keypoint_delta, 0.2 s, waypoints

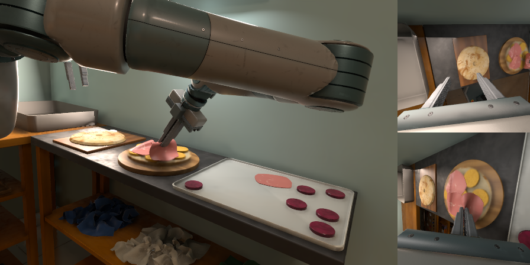R -94 216 802, -46 80 38, 62 60 -51, 4. L -506 82 1120, 23 96 -14, 81 -27 -52, 80. Base. Camera 307, 2 22 98, 100 -8 0

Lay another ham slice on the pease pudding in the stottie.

R501534499475462524475475524 L500500500500500500500500501 B501500501
